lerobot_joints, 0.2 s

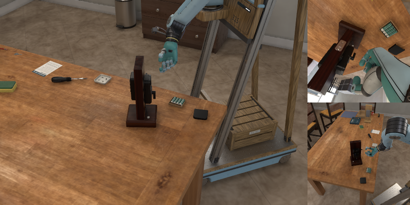R joints -78 56 -48 143 151 71 42, 602 273 244, 63 77 -2, -5 1 -100, 18, tips 17 24 106, 17 70 108, 6 43 74, -10 40 66, -22 39 59. Torso joints 746. Camera 1040 1541 1069, -24 -75 -61, -95 32 -2
{"j1.pos": -77.6, "j2.pos": 55.7, "j3.pos": -47.7, "j4.pos": 143.4, "j5.pos": 151.4, "j6.pos": 71.4, "j7.pos": 41.6, "grip.pos": 19, "thumb_x.pos": 16.5, "thumb_y.pos": 23.8, "thumb_z.pos": 106.5, "index_x.pos": 16.8, "index_y.pos": 70.1, "index_z.pos": 107.8, "middle_x.pos": 6.3, "middle_y.pos": 43.2, "middle_z.pos": 74.2, "ring_x.pos": -10.1, "ring_y.pos": 39.9, "ring_z.pos": 66.1, "little_x.pos": -21.7, "little_y.pos": 38.7, "little_z.pos": 59.4, "t1.pos": 746.4}

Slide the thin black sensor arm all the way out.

{"done": true}
